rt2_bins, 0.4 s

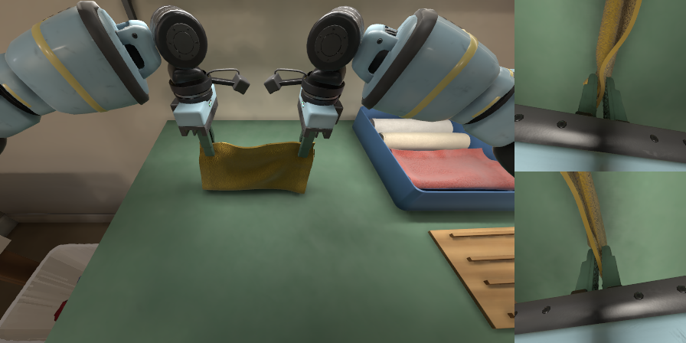R 546 -102 127, -1 5 -100, 100 -4 -2, 7. L 550 106 128, -2 -4 -100, -100 4 2, 10. Base. Head 0 48. Camera 222 0 413, 67 0 -74, 0 -100 0

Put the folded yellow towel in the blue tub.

0 110 128 155 126 120 130 242 108 127 155 128 118 131 237 128 128 128 128 128
